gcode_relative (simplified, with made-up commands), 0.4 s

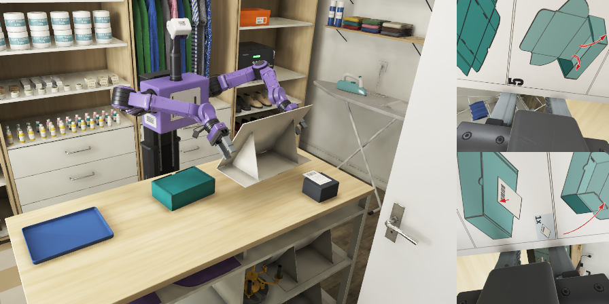R 656 -199 254, 82 -6 -58, 58 -4 82, 40. L 688 249 251, 81 -6 -58, -58 3 -82, 41. Base. Camera 1608 -1186 923, -63 64 -44, 70 71 4

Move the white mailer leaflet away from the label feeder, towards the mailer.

T1 G91 G1 X19.7 Y-81.2 Z0.0 A-0.3 B0.3 C1.3 S40.0
T2 G91 G1 X8.2 Y-79.7 Z0.5 A-0.1 B-0.3 C1.5 S40.3
